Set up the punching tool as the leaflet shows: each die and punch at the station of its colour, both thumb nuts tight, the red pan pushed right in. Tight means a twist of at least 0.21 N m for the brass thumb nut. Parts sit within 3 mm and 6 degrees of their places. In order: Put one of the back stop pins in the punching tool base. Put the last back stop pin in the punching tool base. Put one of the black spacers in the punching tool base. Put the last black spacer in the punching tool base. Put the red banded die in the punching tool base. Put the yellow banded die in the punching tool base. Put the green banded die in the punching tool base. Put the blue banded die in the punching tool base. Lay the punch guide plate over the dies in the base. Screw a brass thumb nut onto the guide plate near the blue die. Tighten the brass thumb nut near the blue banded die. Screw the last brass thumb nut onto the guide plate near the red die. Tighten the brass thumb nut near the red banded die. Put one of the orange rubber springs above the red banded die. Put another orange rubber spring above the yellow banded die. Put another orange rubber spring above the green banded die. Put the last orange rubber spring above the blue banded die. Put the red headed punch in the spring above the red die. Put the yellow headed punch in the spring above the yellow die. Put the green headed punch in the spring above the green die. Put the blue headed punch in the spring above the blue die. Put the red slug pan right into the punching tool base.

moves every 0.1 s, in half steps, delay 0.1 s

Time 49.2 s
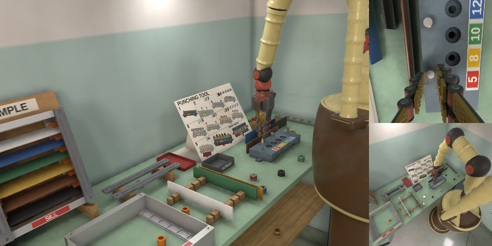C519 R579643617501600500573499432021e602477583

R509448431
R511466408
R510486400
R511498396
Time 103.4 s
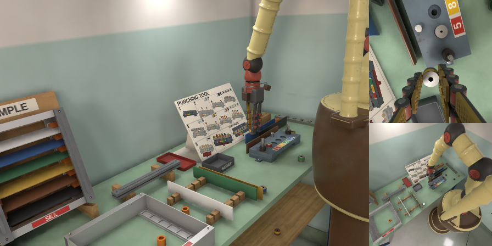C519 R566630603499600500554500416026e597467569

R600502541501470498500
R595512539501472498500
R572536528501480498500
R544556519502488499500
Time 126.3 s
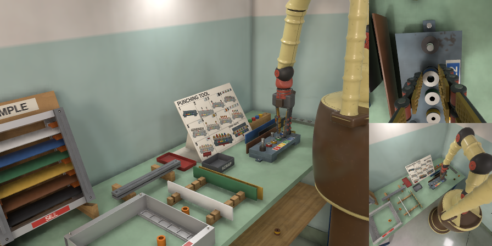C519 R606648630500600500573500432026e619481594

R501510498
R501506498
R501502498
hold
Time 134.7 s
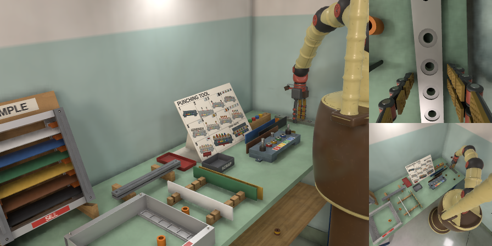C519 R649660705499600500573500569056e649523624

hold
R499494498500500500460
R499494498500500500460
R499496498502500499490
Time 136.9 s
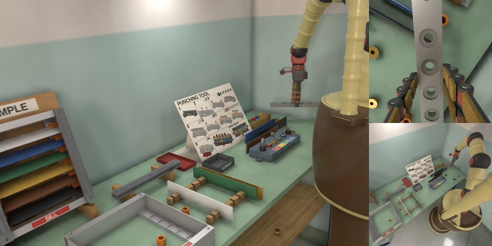C519 R642633693500600501513499599040e644492613

R471486452500432500500
R471488452500432500500
R473488451500432500500
R473490451498432501500
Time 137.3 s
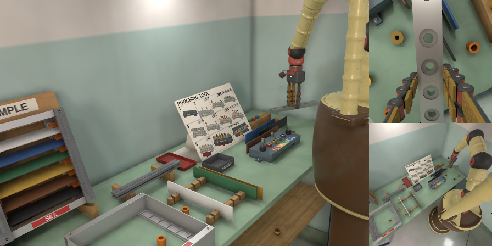C519 R635632683500600501461500592040e641486609

R471488452500432500500
R471488452500432500500
R473488451498430501500
R473490451498430501500
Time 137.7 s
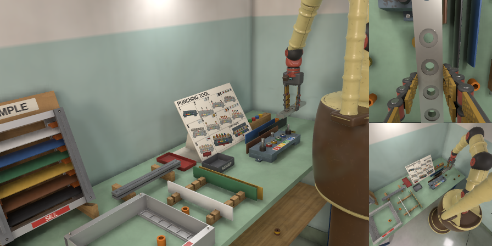C519 R629632674500600501419500559040e637481605

R473490453501432502500
R473488451500432500500
R470488450498432501500
R471488452498432501500
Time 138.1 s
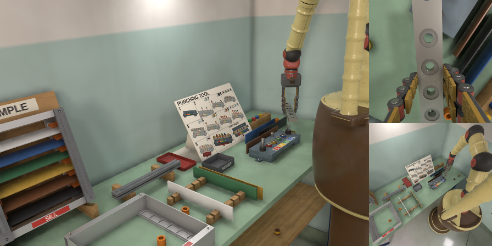C519 R623632664500600501400500509040e633478601

R473490451500432500500
R473490451500432500500
R473490451498432501500
R473488453498432501500
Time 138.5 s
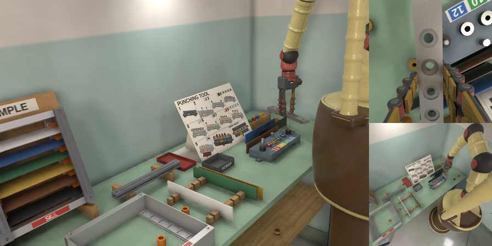C519 R617632654500600501410500457040e629474597

R473490453500432500500
R473488453500432500500
R473490451500430500500
R473490451498430501500
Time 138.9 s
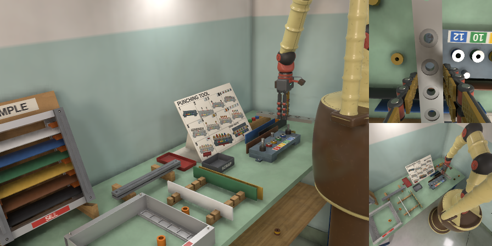C519 R611632644500600500444500417040e625472592

R473490451498432501500
R474488455501432502500
R473490453501432502500
R475490453500432500500
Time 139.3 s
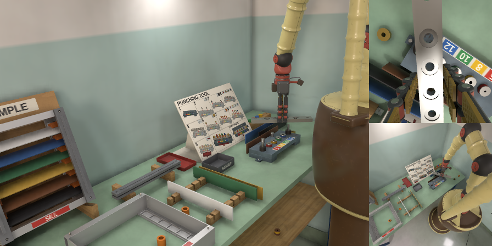C519 R604632633500600500501500400040e620469587

R475490453500432500500
R474488455498432501500
R476490457498438501500
R480490464501446502500
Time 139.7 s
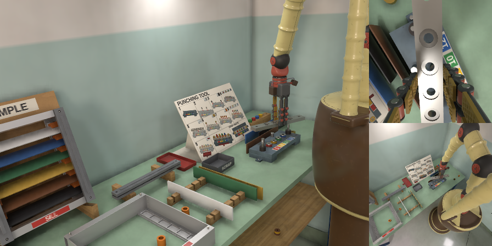C519 R598632624500600500546500411040e617468583

R488494470500460500500
R492498479500474500500
R496500493501486502500
R501502498
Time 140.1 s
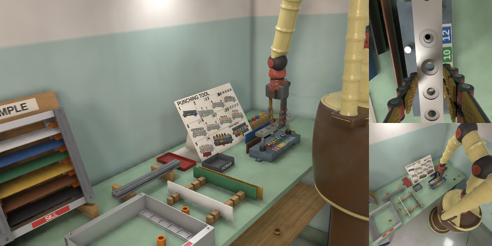C519 R594633618501600501572500430040e613467581

R502502499498500501500
R504498499
R502494499
R501492498
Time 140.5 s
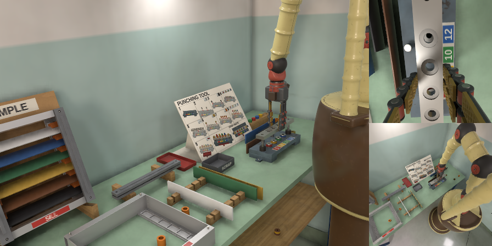C519 R594636618500600499573500432040e613469582

hold
hold
hold
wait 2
R506490500
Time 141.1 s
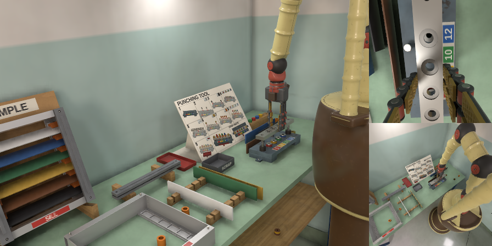C519 R594636618500600500573500432040e613469582

R507490502
hold
hold
hold
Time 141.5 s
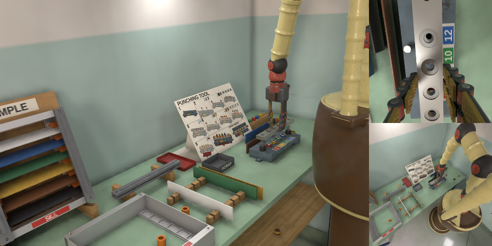C519 R595636618500600500573500432040e613469582

hold
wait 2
R503494497
R503498497
R503500497
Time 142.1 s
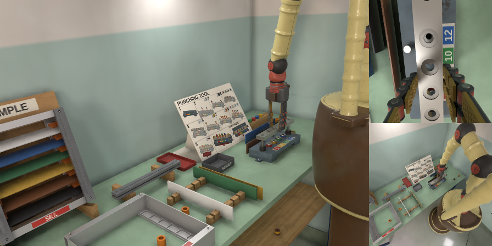C519 R595637618500600500573500432040e613470583

R502500499
R504500499
R504500499
hold
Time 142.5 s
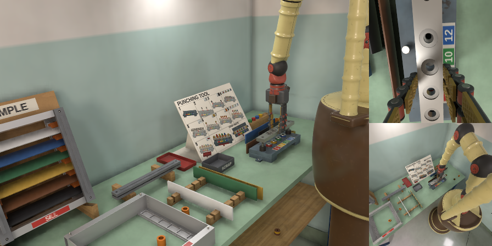C519 R595639618500600500573500432040e612471584

hold
hold
R502494499
R502498499
R502502499
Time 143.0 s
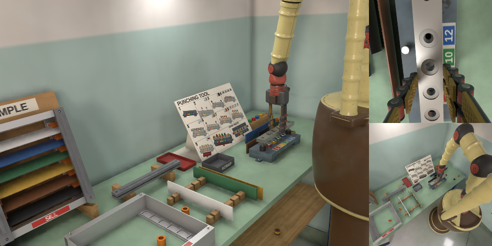C519 R595640618500600500573500432040e612472584

R502502499
R502506499
R502508499
R504508499
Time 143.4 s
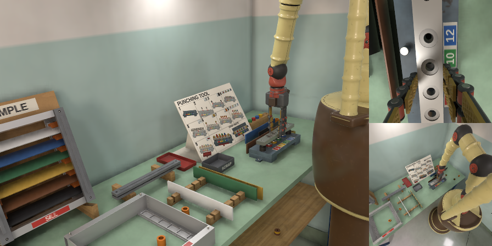C519 R595643618500600500573500432040e611475586

R502506499
hold
hold
hold
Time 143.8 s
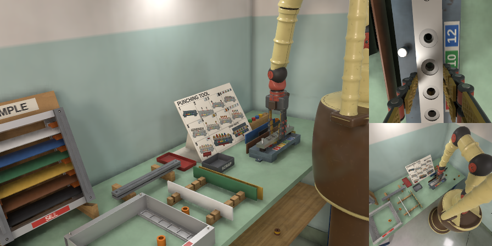C519 R595646618500600500573500432040e611477587

R504498499500500500511
hold
hold
hold
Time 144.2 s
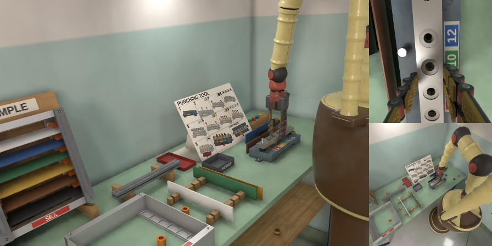C519 R595646618500600500573500432040e611477587

hold
hold
hold
hold
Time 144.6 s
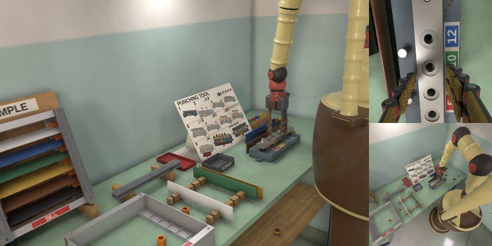C519 R595646618500600500573500432051e611478587

hold
hold
R502476499500500500495
R502454501
R512436513
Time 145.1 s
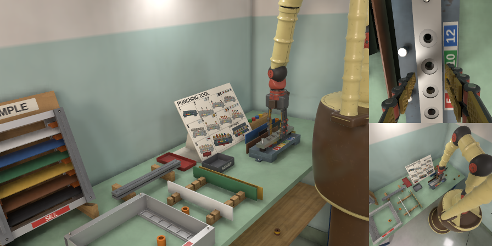C519 R595643618500600500573500432051e611476587

R525436524
R541458551
R555484572
R562498583500500500500
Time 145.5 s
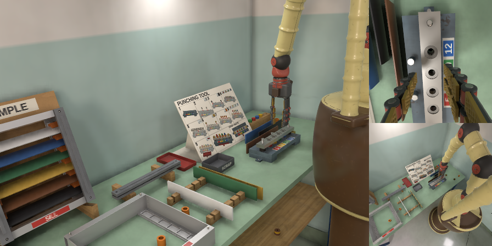C519 R601633626500600500573500432046e617468584

R562500583
R561498579
R562496577
R561496579
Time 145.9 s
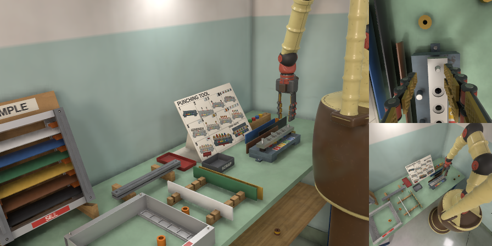C519 R614633644500600499573500432046e626472592

R558500578
R548516564
R535532545
R518536520
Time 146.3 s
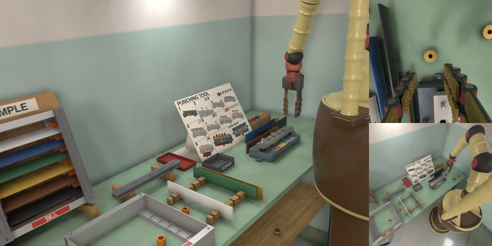C519 R626636659500600499573500432046e634478600

R505530505
R499520496
R497510495
R497502497
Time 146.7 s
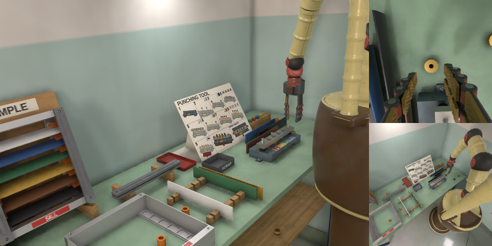C519 R627642661500600500573500432046e635484604

hold
hold
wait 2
R499496496
R497496495
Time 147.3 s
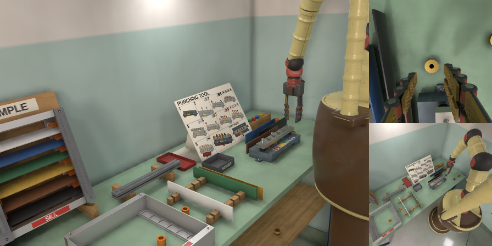C519 R627642661500600500573500432046e635484604

hold
hold
hold
R503514497500508500500
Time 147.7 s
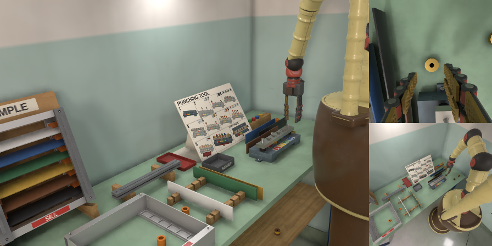C519 R626642661500600500573500432046e634484604

R506534498500514500500
R506550498500514500500
R504554499500510500500
R501550496
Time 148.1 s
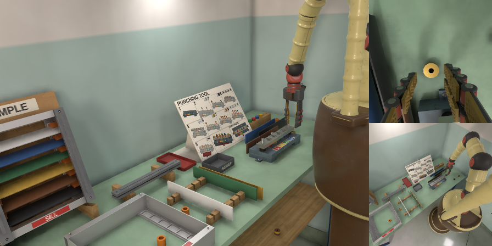C519 R627651661500600500567500426046e635490607

R501538496
R499524498
R499514498
R499506496
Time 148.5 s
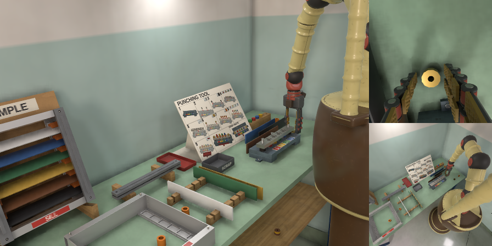C519 R627659661500600499567499425046e634497610

hold
hold
R499496498502500499460
R499496498502500499460
R499496498500500500460
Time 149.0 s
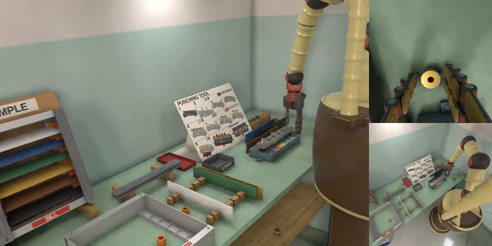C519 R627660661500600500567500425046e634498610

hold
hold
R501496498500500500460
hold
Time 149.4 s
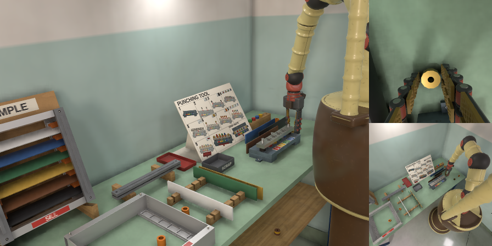C519 R627660661500600500567500425033e634498610

R499496498
hold
hold
hold
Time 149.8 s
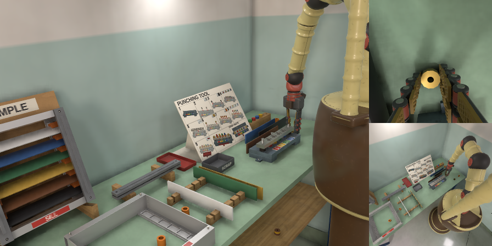C519 R627660661500600500567500425030e634498610

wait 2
R499472498
R499446498
R499418498
R498404492500498500500
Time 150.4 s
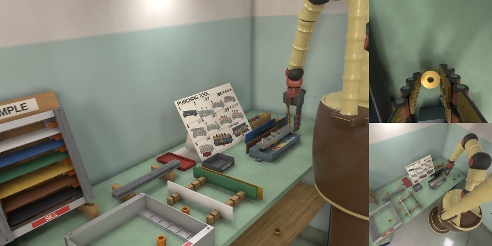C519 R627653661500600500567500425030e634494609

R489398480500484500500
R479410462498466501500
R466442443498446501500
R459472432498436501500
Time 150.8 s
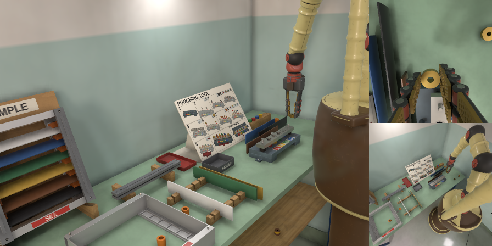C519 R624633656500600501578501438030e634477600

R459492432498436501500
R466496443500444500500
R475502455500458500500
R486504471498472501500
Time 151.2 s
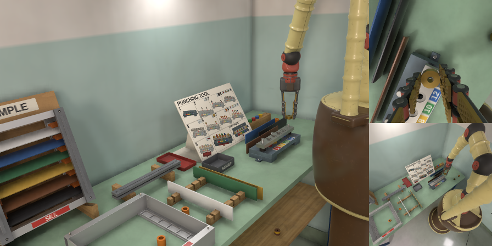C519 R616632643501600501597500478030e629471593

R493510483498486501500
R498512494
R501508498501500502500
R501504498
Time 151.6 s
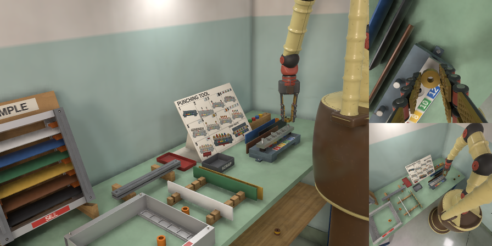C519 R614635640500600500599500487030e627472592

R501502496
hold
hold
hold
hold
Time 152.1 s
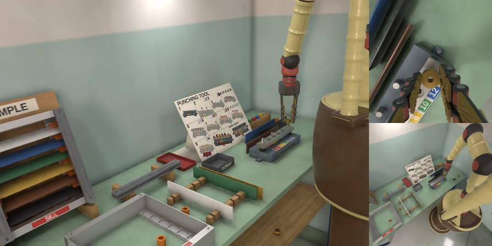C519 R614636640500600500599500487030e627473593

R502498499
R504498499
hold
hold
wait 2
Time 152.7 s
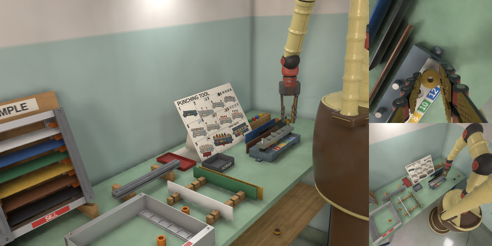C519 R615636640500600500599500487030e627473593

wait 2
R504500499
R506502498
R503506497
R501506498
R501508498
